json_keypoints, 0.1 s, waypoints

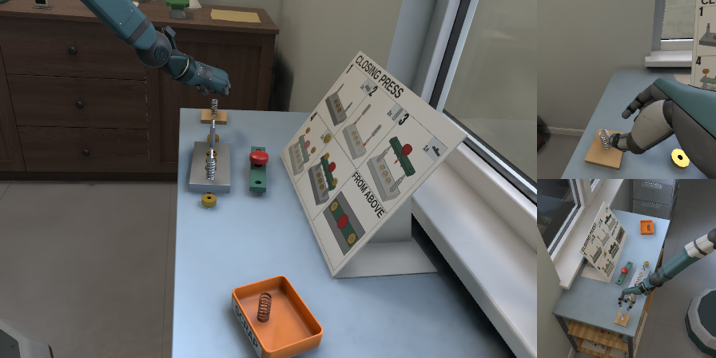R 767 148 92, 38 58 -72, 83 -55 0, 18, tips 15 23 124, 15 70 125, 6 43 74. Camera 287 -837 502, 49 71 -51, 85 -51 10
{"arm": {"points": [721.0, 78.5, 178.6, 750.8, 158.2, 91.8, 782.7, 137.0, 91.7], "thumb": [15.2, 23.2, 124.1], "index": [15.2, 69.8, 125.3], "middle": [6.1, 43.3, 74.1]}}

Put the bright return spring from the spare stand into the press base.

{"arm": {"points": [732.8, 100.4, 150.1, 766.2, 178.0, 63.3, 792.7, 159.9, 63.3], "thumb": [15.6, 26.4, 123.6], "index": [15.6, 65.5, 124.2], "middle": [6.1, 43.9, 73.3]}}
